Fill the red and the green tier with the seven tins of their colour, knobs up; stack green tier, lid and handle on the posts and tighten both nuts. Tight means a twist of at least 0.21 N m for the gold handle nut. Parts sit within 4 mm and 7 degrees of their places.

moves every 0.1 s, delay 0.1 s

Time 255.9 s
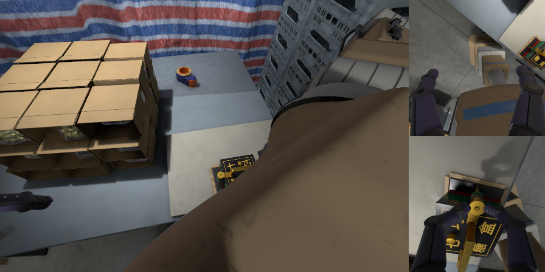C556 R562659317500600500534500406019t500482646i500518646e593545340 L433558249500600500567500574126t500575646i500426647e402487204 E452556

R500498498501504500500
R500498498500504500500
R500498499500504500500
R500498499500504501500
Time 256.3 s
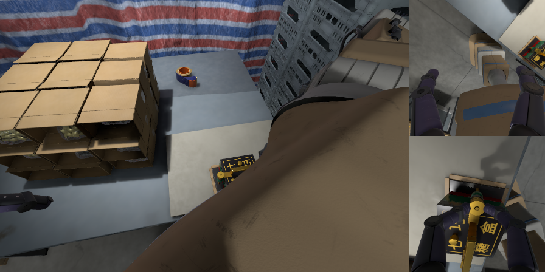C556 R562659317500600500528500404019t500482646i500518646e593545340 L433558249500600500567500574126t500575646i500426647e402487204 E452556

R500498498500504501500
R500498498500504500500
R500498499500504500500
R500498499500505500500
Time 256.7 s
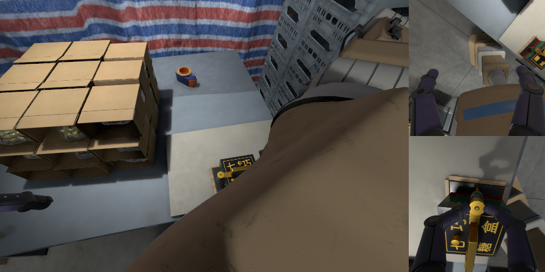C556 R562659317500600500523500403019t500482646i500518646e593545340 L433558249500600500567500574126t500575646i500426647e402487204 E452556

R500498498500508500500
R500498498501510500500
R500498498500512500500
R500498498500512500500
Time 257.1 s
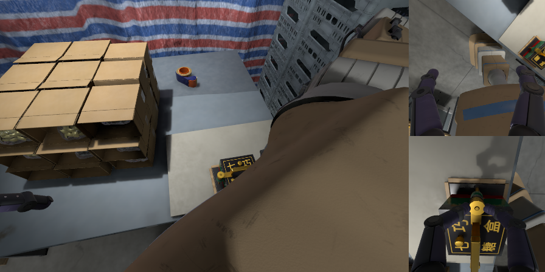C556 R562659317500600500514500401019t500482646i500518646e593545340 L433558249500600500567500574126t500575646i500426647e402487204 E452556

R500498499500512500500t500525488i500466482
R500498498500511500500
R500498498500509500500
R501498498500506500500
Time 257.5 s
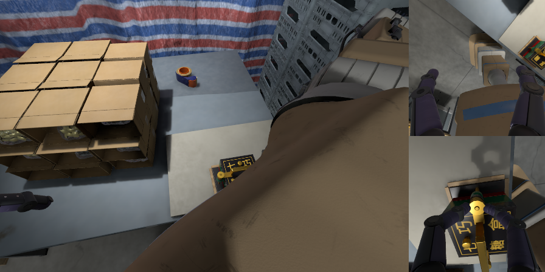C556 R562659317500600500497500400019t500482646i500518646e593545340 L433558249500600500567500574126t500575646i500426647e402487204 E452556

R501498498500505500500
R501498498500505500500
R500498498500504500500
R500498498500504500500
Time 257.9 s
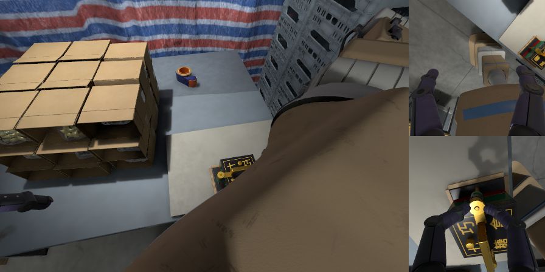C556 R562659317500600500490500401019t500482646i500518646e593545340 L433558249500600500567500574126t500575646i500426647e402487204 E452556

R500498498501505500500
R500498498501505500500
R500498498500504500500
R500498498500504500500
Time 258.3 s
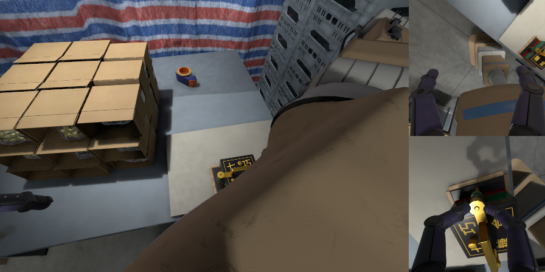C556 R562659317500600500484500401019t500482646i500518646e593545340 L433558249500600500567500574126t500575646i500426647e402487204 E452556

R500498498500504500500
R500498498500505500500
R500498498500505500500
R501498498500505500500
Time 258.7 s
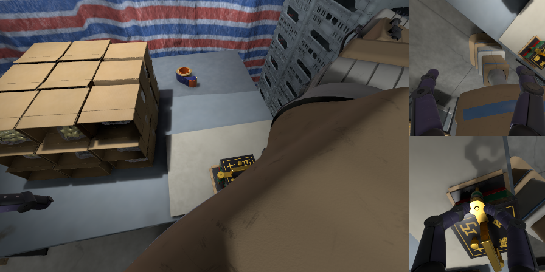C556 R562659317500600500480500402019t500482646i500518646e593545340 L433558249500600500567500574126t500575646i500426647e402487204 E452556

R501498498500504500500
R500498498500504500500
R500498498500504500500
R500498498500505500500
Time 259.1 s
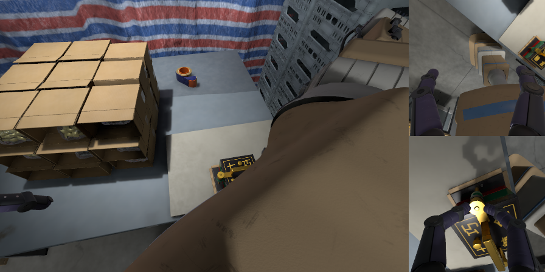C556 R562659317500600500474500403019t500482646i500518646e593545340 L433558249500600500567500574126t500575646i500426647e402487204 E452556

R500498498500505500500
R500498498500505500500
R500498498500505500500
R500498498500505500500
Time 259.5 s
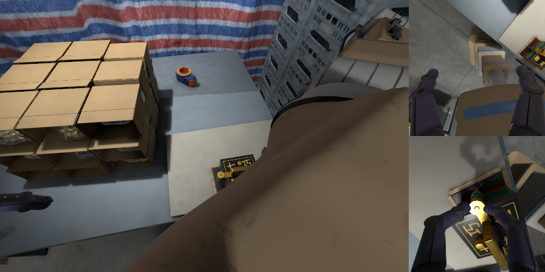C556 R562659317500600500468500405019t500482646i500518646e593545340 L433558249500600500567500574126t500575646i500426647e402487204 E452556

R500499498500499500500
hold
hold
hold
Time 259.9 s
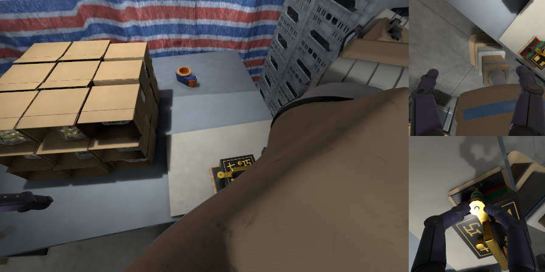C556 R562659317500600500468500405019t500482646i500518646e593545340 L433558249500600500567500574126t500575646i500426647e402487204 E452556

hold
R501498498500502500500
R501497498501503500500
R501497498501504500500
R501498498500505500500
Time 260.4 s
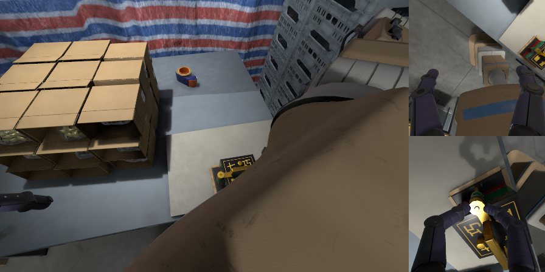C556 R562659317500600500466500406019t500482646i500518646e593545340 L433558249500600500567500574126t500575646i500426647e402487204 E452556

R501498498500506500500
R501498498500506500500
R500498498500505500500
R500498498500505500500
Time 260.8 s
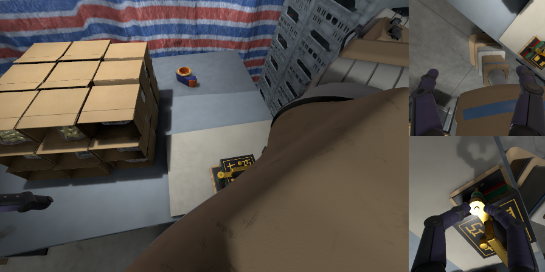C556 R562659317500600500459500409019t500482646i500518646e593545340 L433558249500600500567500574126t500575646i500426647e402487204 E452556

hold
R501498498500503500500
R500498498500503500500
hold
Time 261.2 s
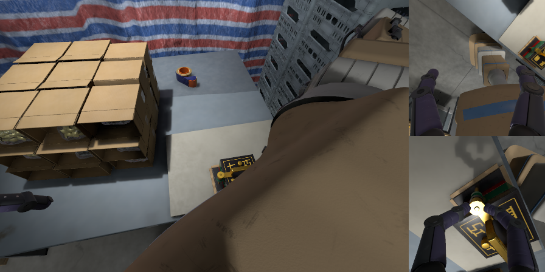C556 R562659317500600500456500410019t500482646i500518646e593545340 L433558249500600500567500574126t500575646i500426647e402487204 E452556

R500498498500503500500
hold
R500498498500504500500
R500498498500505500500
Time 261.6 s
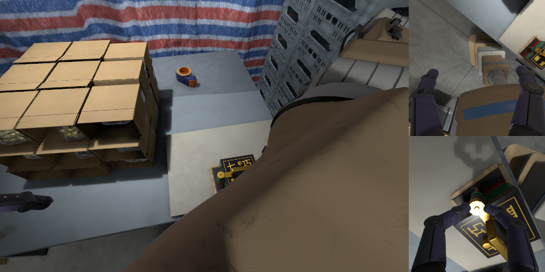C556 R562659317500600500454500411019t500482646i500518646e593545340 L433558249500600500567500574126t500575646i500426647e402487204 E452556

hold
R500498498500503501500
hold
R500498498501503500500
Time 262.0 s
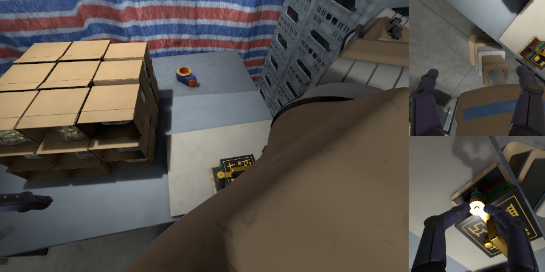C556 R562659317500600500450500413019t500482646i500518646e593545340 L433558249500600500567500574126t500575646i500426647e402487204 E452556

hold
R500498498500503500500
hold
R500498498500503500500
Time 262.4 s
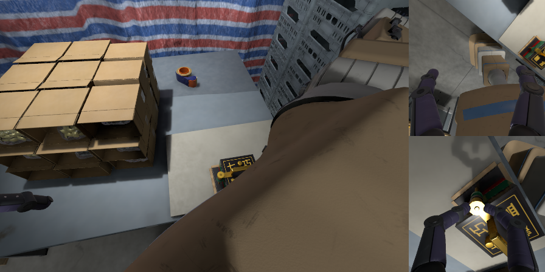C556 R562659317500600500448500415019t500482646i500518646e593545340 L433558249500600500567500574126t500575646i500426647e402487204 E452556

hold
R500498498500503500500t500525487i500466483
hold
R500498498500502500500
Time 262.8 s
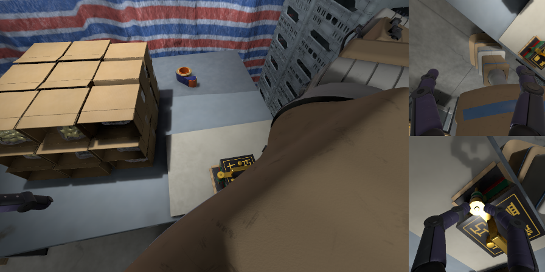C556 R562659317500600500446500416020t500482646i500518646e593545340 L433558249500600500567500574126t500575646i500426647e402487204 E452556

R500498498500503500500
hold
R500498498500503500500
hold
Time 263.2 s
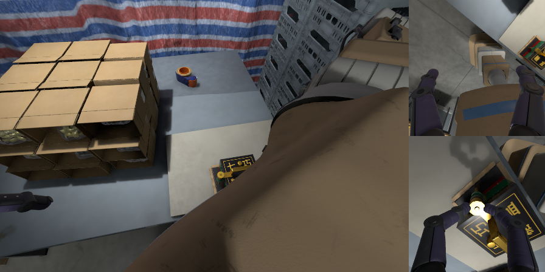C556 R562659317500600500445500417020t500482646i500518646e593545340 L433558249500600500567500574126t500575646i500426647e402487204 E452556

R500498498500502500500
R500498498500503500500
R500498498501504500500
R500498498501505500500
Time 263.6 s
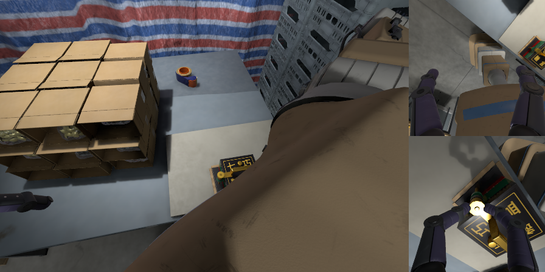C556 R562659317500600500442500418020t500482646i500518646e593545340 L433558249500600500567500574126t500575646i500426647e402487204 E452556

R500498498500506500500
R500498498500506500500
hold
R500498498500503501500
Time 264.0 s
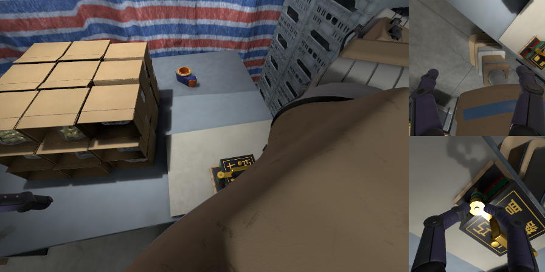C556 R562659317500600500438500422020t500482646i500518646e593545340 L433558249500600500567500574126t500575646i500426647e402487204 E452556

R500498499500503501500
R500499498500499500500
hold
R500498498
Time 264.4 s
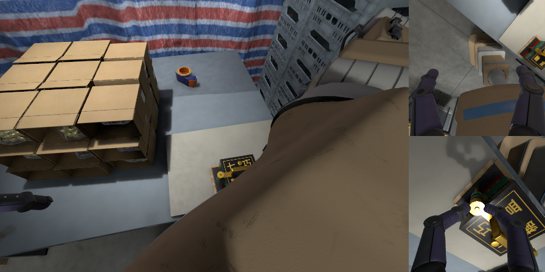C556 R562659317500600500438500421020t500482646i500518647e593545340 L433558249500600500567500574126t500575646i500426647e402487204 E452556

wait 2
Rt500516493i500478491
Rt500503499i500496499
Rt500498500i500502500
Rt500497500i500504500
Rt500496500i500506500
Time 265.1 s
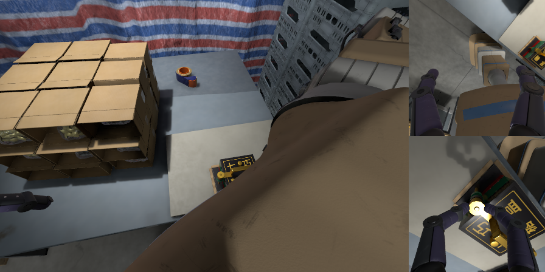C556 R562659317500600500438500421023t500480646i500519647e593545340 L433558249500600500567500574126t500575646i500426647e402487204 E452556

Rt500496500
Rt500496500i500503500
Rt500499500
R500498499501496500500
